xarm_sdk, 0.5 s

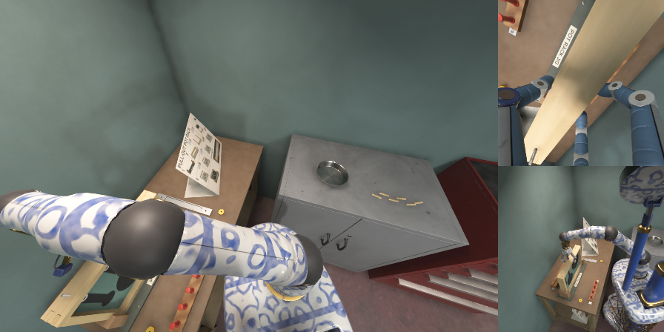R 250 536 279, 1 2 -100, 49 87 2, 58, tips 0 -48 146, 25 18 145, -28 17 146. Base. Camera 14 134 834, 61 -14 -78, -22 -97 0
arm.set_servo_cartesian([249.6, 536.3, 279.4, 178.7, 0.2, 150.6])
arm.set_gripper_position(350)
arm.move_thumb(0.0, -47.9, 146.4)
arm.move_index(25.4, 17.6, 145.1)
arm.move_middle(-28.1, 16.9, 145.6)
base.move(0.0, 0.0, 0.0)

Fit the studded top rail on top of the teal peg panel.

arm.set_servo_cartesian([251.9, 535.3, 279.0, 178.4, 0.1, 150.6])
arm.set_gripper_position(259)
arm.move_thumb(0.0, -36.9, 145.4)
arm.move_index(24.0, 12.1, 144.7)
arm.move_middle(-27.6, 13.0, 145.1)
base.move(0.1, -0.1, 0.0)
